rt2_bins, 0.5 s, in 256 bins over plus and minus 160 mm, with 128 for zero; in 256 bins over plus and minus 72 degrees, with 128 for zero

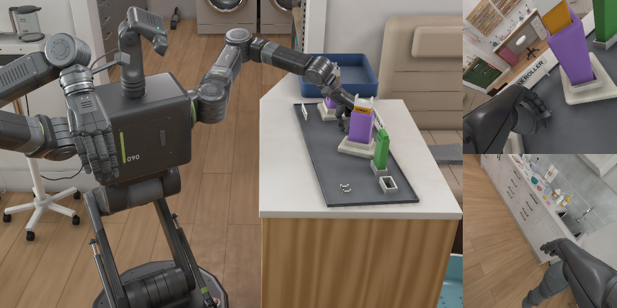R 429 -174 307, 0 0 -100, 100 0 0, 96, tips 15 -12 123, 21 106 124, 4 106 125, -13 107 122, -28 104 102. L 146 675 20, 0 0 -100, -52 -85 0, 11, tips 15 -34 125, 24 -59 126, 7 -59 126, -9 -40 66, -21 -39 60. Base. Camera 1357 -330 862, -77 37 -52, 44 90 -3

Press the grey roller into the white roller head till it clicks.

0 128 128 128 128 128 128 0 128 128 128 128 128 128 128 128 128 128 128 128 128 128 128 128 128 128 128 128 128 255 130 117 124 127 132 126 127 131 125 128 128 125 129 127 125 128 128 128
